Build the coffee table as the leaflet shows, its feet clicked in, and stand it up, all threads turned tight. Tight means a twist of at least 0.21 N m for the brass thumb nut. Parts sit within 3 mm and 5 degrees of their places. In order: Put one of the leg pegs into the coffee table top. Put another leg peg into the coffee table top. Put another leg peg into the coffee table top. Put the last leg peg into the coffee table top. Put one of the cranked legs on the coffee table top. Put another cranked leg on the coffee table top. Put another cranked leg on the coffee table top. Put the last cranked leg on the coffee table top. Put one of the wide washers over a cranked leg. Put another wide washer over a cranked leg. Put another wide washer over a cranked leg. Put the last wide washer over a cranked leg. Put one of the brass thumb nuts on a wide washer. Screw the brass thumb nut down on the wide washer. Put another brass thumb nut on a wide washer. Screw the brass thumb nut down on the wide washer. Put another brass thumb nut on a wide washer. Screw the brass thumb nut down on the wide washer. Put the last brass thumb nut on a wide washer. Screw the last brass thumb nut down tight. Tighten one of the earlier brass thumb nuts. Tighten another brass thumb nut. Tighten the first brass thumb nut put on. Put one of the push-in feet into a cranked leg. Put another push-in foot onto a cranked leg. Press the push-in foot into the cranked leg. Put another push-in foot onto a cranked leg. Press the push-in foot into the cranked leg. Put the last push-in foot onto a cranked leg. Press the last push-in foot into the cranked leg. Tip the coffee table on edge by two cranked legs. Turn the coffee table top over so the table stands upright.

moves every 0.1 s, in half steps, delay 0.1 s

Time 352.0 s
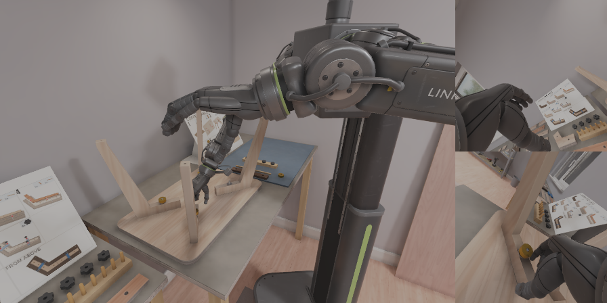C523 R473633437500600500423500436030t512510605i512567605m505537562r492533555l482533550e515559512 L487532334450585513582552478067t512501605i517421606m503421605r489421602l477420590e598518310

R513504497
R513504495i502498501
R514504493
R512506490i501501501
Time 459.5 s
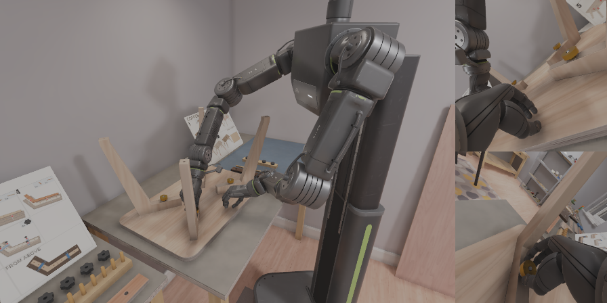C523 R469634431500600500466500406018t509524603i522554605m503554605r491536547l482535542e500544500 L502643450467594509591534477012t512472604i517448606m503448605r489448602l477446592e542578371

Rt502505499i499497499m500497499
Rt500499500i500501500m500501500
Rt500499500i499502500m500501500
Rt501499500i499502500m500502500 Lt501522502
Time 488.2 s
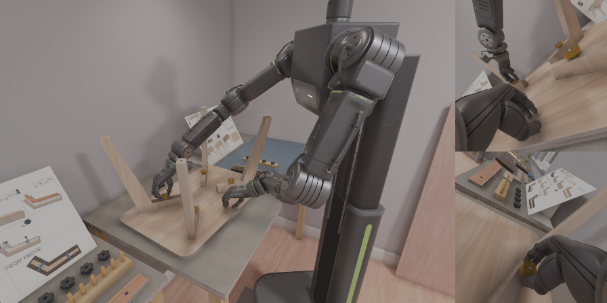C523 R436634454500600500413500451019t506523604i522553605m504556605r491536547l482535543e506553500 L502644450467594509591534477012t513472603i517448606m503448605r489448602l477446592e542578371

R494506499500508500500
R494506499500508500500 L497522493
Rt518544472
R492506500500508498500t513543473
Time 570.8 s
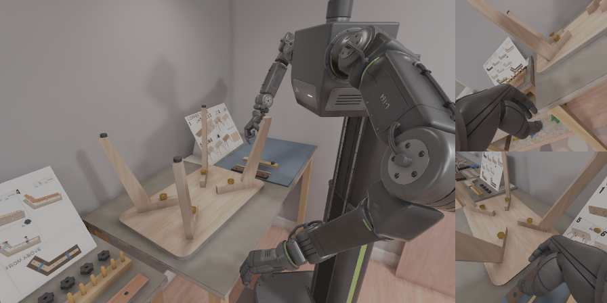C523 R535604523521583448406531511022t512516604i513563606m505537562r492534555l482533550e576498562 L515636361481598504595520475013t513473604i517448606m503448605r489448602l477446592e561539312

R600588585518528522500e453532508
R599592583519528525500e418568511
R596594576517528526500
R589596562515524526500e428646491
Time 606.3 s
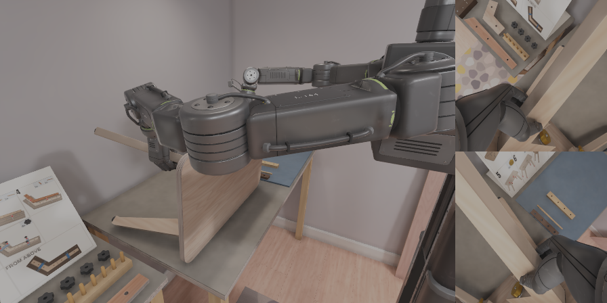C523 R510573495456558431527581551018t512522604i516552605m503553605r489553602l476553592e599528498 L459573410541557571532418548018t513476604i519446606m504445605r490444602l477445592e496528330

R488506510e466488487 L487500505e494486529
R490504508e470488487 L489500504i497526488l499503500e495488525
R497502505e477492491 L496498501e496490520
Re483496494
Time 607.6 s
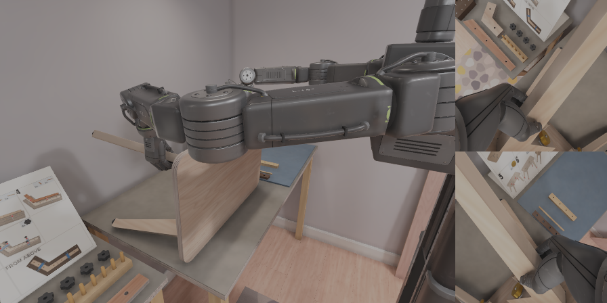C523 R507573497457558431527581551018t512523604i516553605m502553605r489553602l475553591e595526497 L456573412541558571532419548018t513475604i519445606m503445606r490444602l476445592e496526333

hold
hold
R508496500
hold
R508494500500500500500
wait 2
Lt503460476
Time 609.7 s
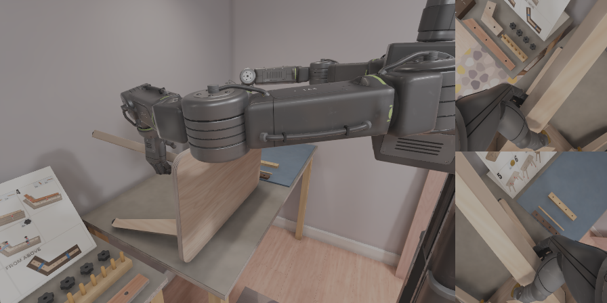C523 R508574497456558431528582551057t512504604i518574605m503573605r489574602l477575592e595526497 L456573412541558571532418548056t512495604i518426606m503426606r490426602l476424591e496526333

Rt500501500 Lr500501500l501500500
Le499488506
hold
Re492486498
Le498488508
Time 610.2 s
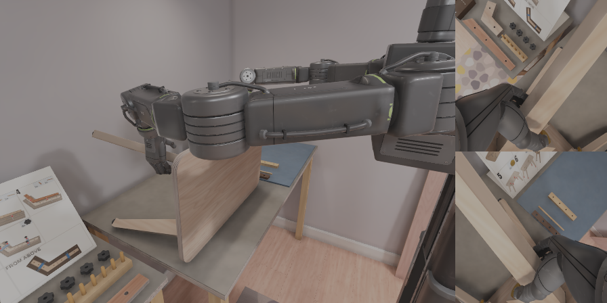C523 R508574497456558431528582551056t512505604i518574605m503573605r489574602l477575592e595526497 L456574412541558571532418548056t512495604i518426606m503426606r490426602l477424591e495525333

R502498498 Ll499500500
L502498498
R510494510502500500500 L497494487
R532478540503500507500 L480478453503500505500
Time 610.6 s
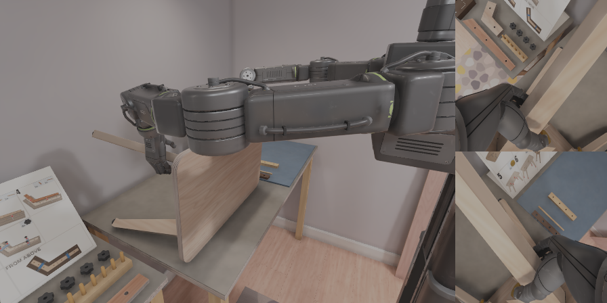C523 R508574498456558431528581551056t512505604i518574605m503573605r489574602l477575592e595524497 L456573412541558571532418548056t512495604i518426606m503426606r490426602l477424591e495524333

R554470565507500516500 L467476417512500513500
R569494570513500534500 L469504397525498528500e518500387
R573526561518500549500 L478540395534498540500e535520364
R573550549522498558500 L487566399541498548500
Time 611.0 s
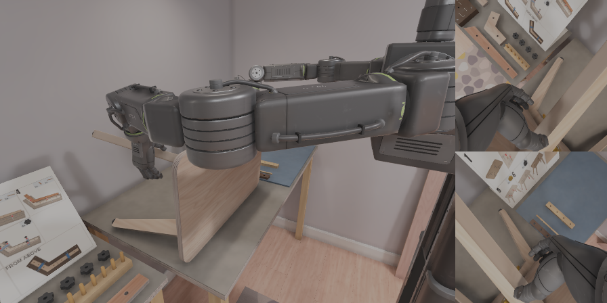C523 R516571508449556434518582555056t512505604i518574605m503573605r489574602l477575592e605523501 L451572399535555576540418541056t512495604i518426606m503426606r490426602l477424591e497524322

R571558542524498560500 L492574406542498550500
R568562537525498563500 L494578413542498550500
R565566530525498563500 L498578422542500552500
R563568522525498563500 L507574432544502552500
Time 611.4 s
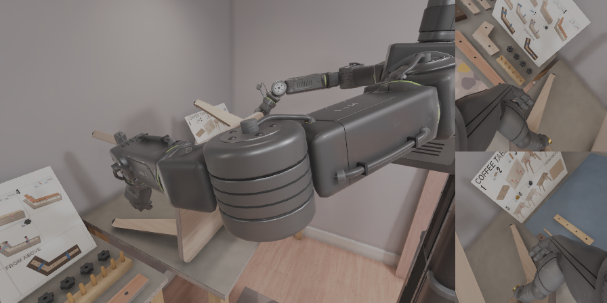C523 R528582516431541441484572568056t512505604i518574605m503573605r489574602l477575592e633531503 L448585383518540590566427519056t512495604i518426606m503426606r490426602l477424591e508531296

R561568511524498560500 L513570441542502552500
R553564503523498554500 L514562452535500548500
R546560498521498545500 L516556463530498543500
R542560493521498543500 L523552470528500541500
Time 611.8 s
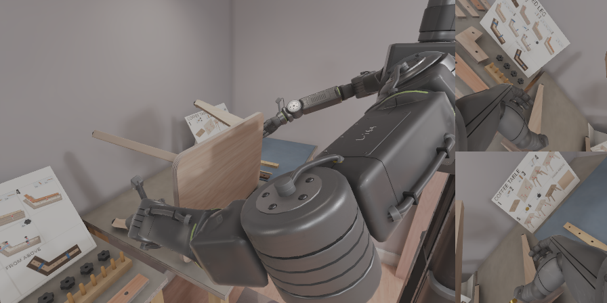C523 R536592516422524443461553575056t512505604i518574605m503573605r489574602l477575592e645542499 L451595375512523597585447503056t512495604i518426606m503426606r490426602l477424591e518543289

R545562481522496548500 L536552475532502542500
R555564473523494554500 L551550472535504546500e626666523
R568564459524492558500e529670355 L570548468538508549500e643666549
R579560447524490560500e508658340 L590544464538512551500e644650572
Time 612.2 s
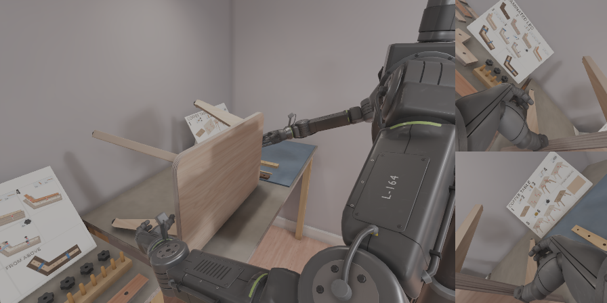C523 R542600513420511441447533578056t512505604i518574605m503573605r489574602l477575592e650560488 L456601373511510599594467493056t512495604i518426606m503426606r490426602l477424591e530562289

R589552431524486560500e489632342 L611540460538518549500e633618576
R583540426521484556500e481592371 L617532462537522545500e608584570
R559526443514486540500 L587522474526516530500e567548549
R530514467 L548512488515510516500e533522528
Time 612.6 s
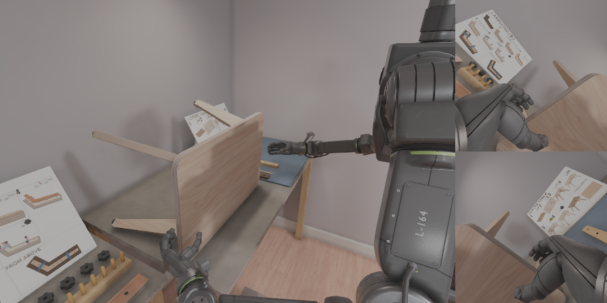C523 R556607502424493436436502576056t512505604i518574605m503573605r489574602l477575592e650583463 L474606366521494598598498479056t512495604i518426606m503426606r490426602l477424591e553584301

Le510508510
hold
hold
hold
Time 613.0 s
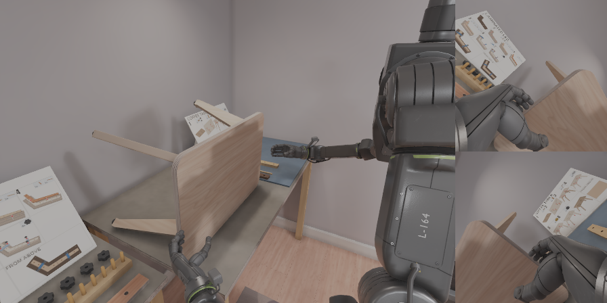C523 R558608500426490434434497575056t512505604i518574605m503573605r489574602l477575592e649586459 L478607365524491597597503477056t512495604i518426605m503426606r490426602l477424591e557587304

hold
R500502498
L502502498
R500502498
R500502498
hold
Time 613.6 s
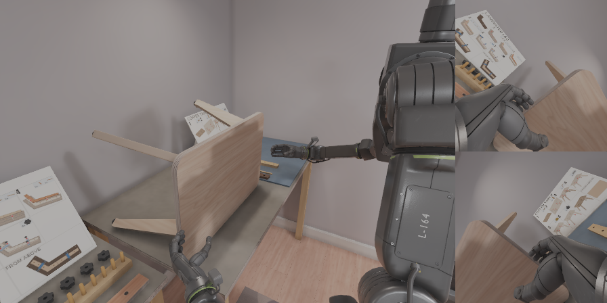C523 R558608499426490433433497575056t512505604i518574605m503573605r489574602l477575592e649586459 L478607365524490597597503476056t512495604i518426605m503426606r490426602l477424591e557587304

hold
B502500500
B510500500
B523500500
L495504503 B534500500
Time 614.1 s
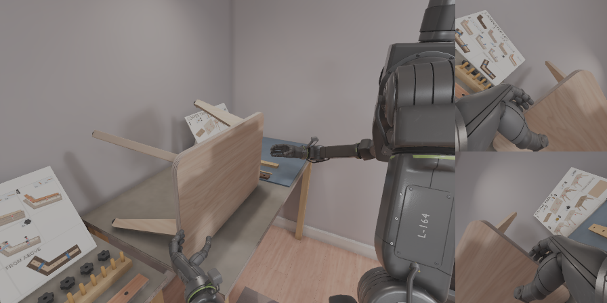C523 R557607500426490433433496575056t512505604i518574605m503573605r489574602l477575592e647586459 L477606366524490597597503476056t512495604i518426605m503426606r490426602l477424591e556587305

B538500500
B532500500
B518500500
hold
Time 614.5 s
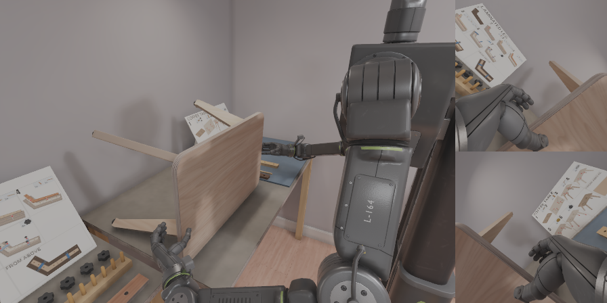C523 R543608509426490434433497575056t512505604i518574605m503573605r489574602l477575592e635586467 L463607375524491597597502476056t512495604i518426605m503426606r490426602l477424591e543587313

hold
R510496494500500500500
hold
hold
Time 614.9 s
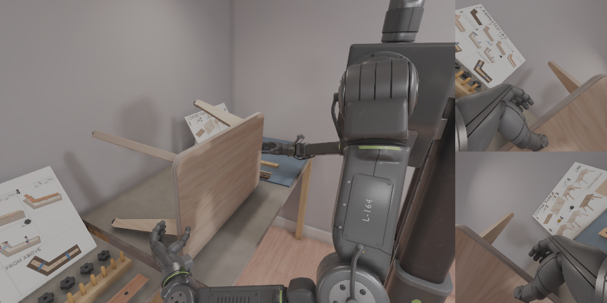C523 R545607508426490433433497574056t512505604i518574605m503573605r489574602l477575592e634586468 L464606374524490597597503476056t512495604i518426605m503426606r490426602l477424591e542587313

hold
hold
R505500497
hold
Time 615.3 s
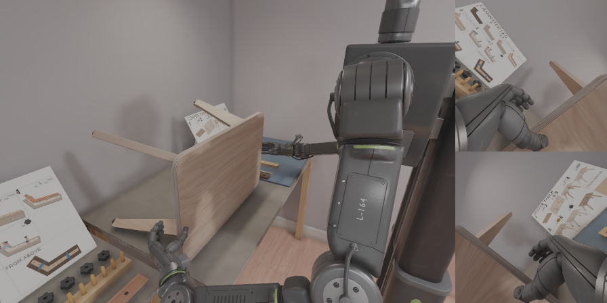C523 R543608509426490433433497574056t512505604i518574605m503573605r489574602l477575592e634586468 L463607375524490597597502476056t512495604i518426605m503426606r490426602l477424591e542587313

hold
hold
R493500496500488500500t500503500i500497500m500497500r501497500l500497500 L500502510500512500500t500496500i500503500m500503500r500503500l500505500
R485498493500476500500t500505500i500496500m500495500r501495500l500495500 L500502518500524500500t500494500i500504500m500505500r500505500l500506500
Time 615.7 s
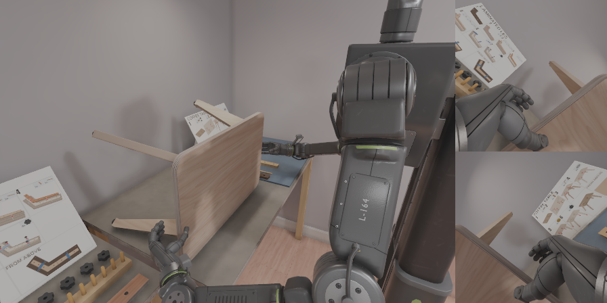C523 R543608508426490433433497574056t512505604i518574605m503573605r489574602l477575592e634586468 L463607374524490597597502476056t512495604i518426605m503426606r490426602l477424591e542587313

R479498491500468500500i500496500m500495500 L499502524502532500500i500504500m500505500r500505500
R475498491502466500500t500501500i500499500m500499500r500496500l500498500 L496504526502534500500t500495500m500501499
R473498484502466500500t501512499i500494499m500497499 L501502531500534500500t501483498i500509499m500504499
R473496476502470498500t500502500i500498500m500499500 L508500537500530500500t500497500i500502500m500502500
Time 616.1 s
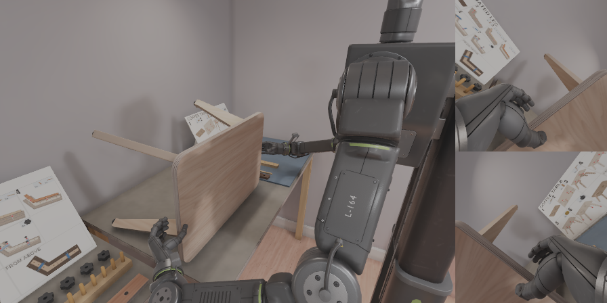C523 R540607506438490423422497563048t512509605i518570605m503569605r490569602l477570592e628585474 L463607378539489591592503461046t513489604i518430605m503431605r490431602l477430591e534586316

R472494461500480498500t501509499i500495500m500496500 L519496543500520500500t500504500m500501500
R471494453t500496500i500501500m500500501 L527496547500510500500
R481496463i500501500m500501500 L523496536
hold
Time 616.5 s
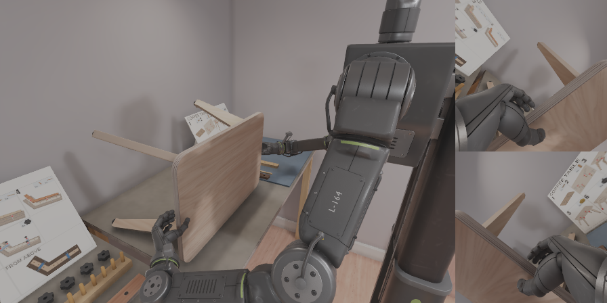C523 R535606501449491415414498552037t513516604i518566605m503566605r490568602l477570592e624584476 L466606385551489585586503449042t513487604i518433605m503433605r490431602l477430591e529586319

R497500493
hold
R500502500
hold
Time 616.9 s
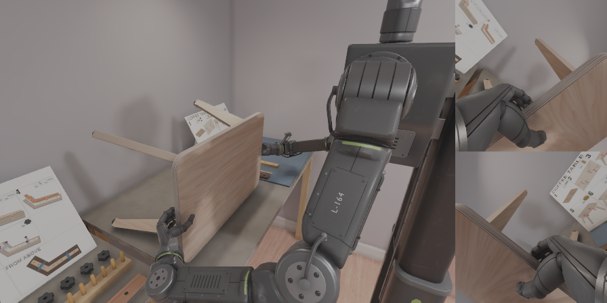C523 R534606498449491415414498552044t513511604i518568605m503568605r490568602l477570592e624585475 L467606388551489585586502449044t513489604i518433605m503432605r490431602l477430591e530586320

hold
hold
R502502500 L500502498
hold
R502502500
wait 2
Rt500505500i500495500m500495500r500495500l500496500 Lt500495500i500505500m500505500r500505500l500507500
hold
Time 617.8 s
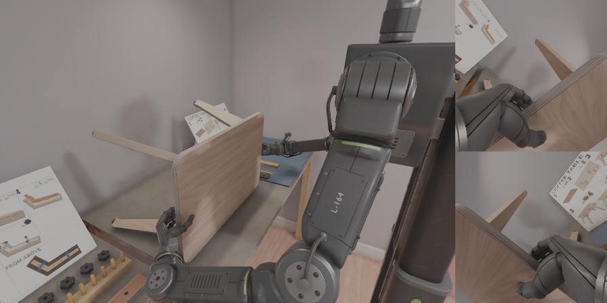C523 R534606498449491415414498552042t513512604i518567605m503567605r490567602l477569592e624585475 L467606388551489585586503449042t513488604i518433606m503433605r490432602l477432591e530586320

Rt500505500i500495500m500495500r500495500l500496500 Li500505500r500505500l500506500
Rt500504500i500495500m500495500r500495500l500496500 Lt500496500i500506500m500504500r500505500l500506500
Rt500504500i500495500m500495500r500495500l500496500 Li500506499m500504500r500505500l500506500
Ri500495500m500495500r500495500l500496500 Lt500497500i500506499m500504500r500505500l500505500
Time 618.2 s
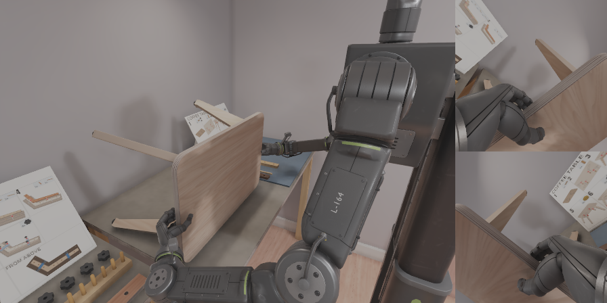C523 R534606498449491415414498552031t513517604i518561605m503561605r490561602l477564592e624585475 L467606388551489585586503449031t513483604i518440606m503438605r490438602l477440591e530586320

Rt500504500i500495500m500495500r500495500l500496500 Lt500497500i500505500m500504500r500505500l500505500
Ri500495500m500495500r500495500l500496500 Lt500496500m500504500r500505500l500505500
R502502500t500504500i500495500m500495500r500495500l500495500 Li500503500m500504500r500505500l500505500
Rt500504500i500495500m500495500r500495500l500495500 Lt500496500i500505500m500504500r500505500l500505500
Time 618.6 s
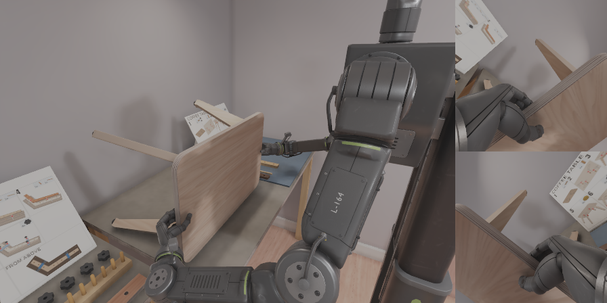C523 R534606498449491415414498552021t513521604i518554605m503555605r490555602l477559592e624585475 L467606388551489585586503449022t513480604i518446605m503444605r490445602l477446591e530586320

Rt500504500i500495500m500495500r500495500l500495500 Lt500496500m500504500r500505500l500504500
Rt500504500i500499500m500499500r500494500l500495500 Lt500496500i500499500m500504500r500505500l500499500
Rt500507498i500495498m500497498r500498499l500492500 Lt500496500m500505500r500499500
Rt502525490i499486494m500493496r500495498 Lt500501500m500505500r500499500
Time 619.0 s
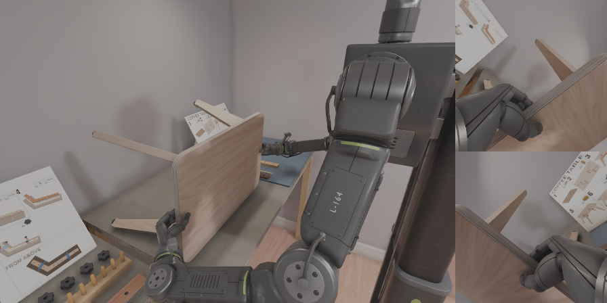C523 R534606499449491415414498552015t513524605i518551606m503552606r489551603l477552592e624585475 L467606388551489585586503449016t513476605i518447605m503448605r490448603l477447592e530586320

Rt505539478i499478489m501488494r501492497l500495499 Lt500491498i499506499m500502499r500503499l500501500
Rt506541474i499476488m501487494l501495499 L502502498t503474490i499516495m500507496r500505498
Rt506541474i499476488m501487494r501492497 Lt505460478i499523490m501512494r501507498l501502500
Lt506459474i499524488m501513493r501507497l501503500
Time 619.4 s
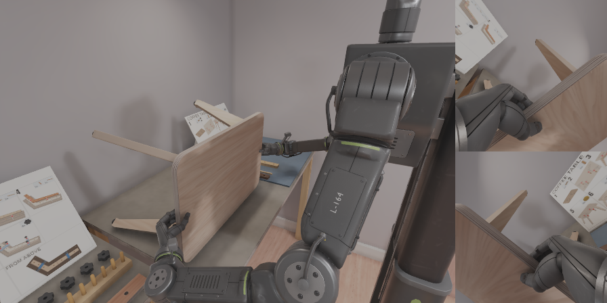C523 R534606499449491415414497552012t513526604i517550605m504551605r490551603l476550593e624585475 L467606388551489585586503449012t513474604i517449605m503448605r489448602l477448592e530586320

Rl501494498 Lt506459474i499525488m501514493
Ll500503499
Ll500503499
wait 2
R502492498497500497500 L502490498497500497500
R502480498495500493500l502495499 L502476498495500495500
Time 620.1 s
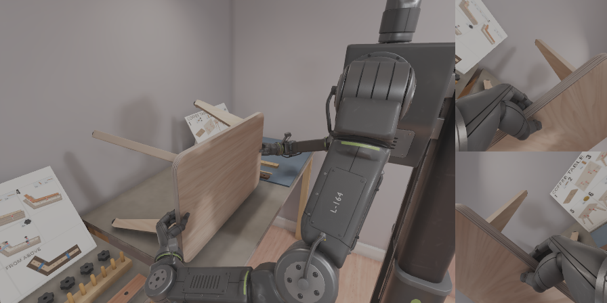C523 R534606499449491415414497552012t513526604i518550605m505550605r490550603l476550592e624585475 L467606388551490585586502449012t513473604i518449605m504449605r490449602l477449592e531586319

R502468498494500490500 L502464498494500490500
R504456499492500490500e537480518 L502454498494500490500
R507450497492500490500 L507448497494500489500e499476459
R507442495492500488500t509542474i498477489m499488495l504495498 L509442498494500489500t510459473l502503499e495474456
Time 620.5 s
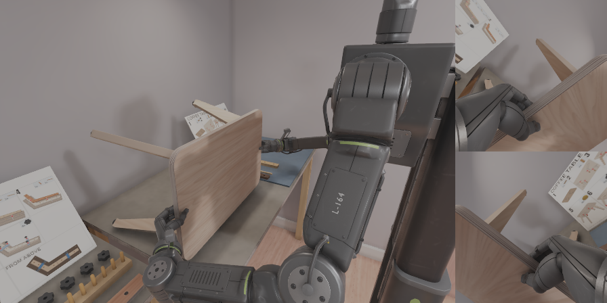C523 R533601499448491415414504552012t511525604i518549605m505550605r489550603l476550593e630582477 L467601388551490586586495449011t510473604i517450605m503449605r490448602l475448592e532584314

R505438497490500488500 L507438497493500486500
R505436497489500485500 L503436497491500484500
R502434498487500483500i498477488l502497499 L502434498490500481500
R504430499488500481500 L502430498490500481500
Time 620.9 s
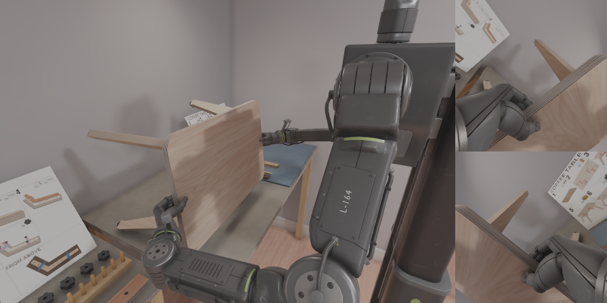C523 R534592499448490415415513551012t511526604i518550605m502550605r489550602l477550592e635579480 L467592388550490586585486449011t510473604i517449605m503449605r490449602l476449591e532580308

R502426498486500479500 L504424499488500479500t508459474i499525487r500506498l501502500
R502424500487500477500 L502422500487500477500
R498422502485500474500 L497420503485500474500
R493422505483500474500 L492422507485502474500e446420458
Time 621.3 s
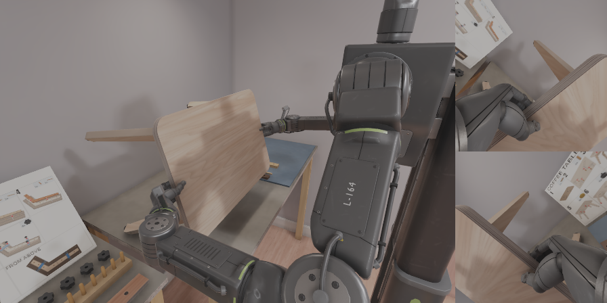C523 R533580499446491416418528550012t511526604i518550605m502550605r489550602l477550592e641570486 L466580388548491587582471451011t510473604i517449605m503449605r489449602l476449592e529572299

R486424509482500471500 L488424510484500472500e440414467
R481426514480500469500 L481426514482500470500e434410475
R474428517480500467500t509541474i498475487r501492497l501497499 L476428517482500468500e430414491
R469432520479500467500 L471432522481500465500e429422505
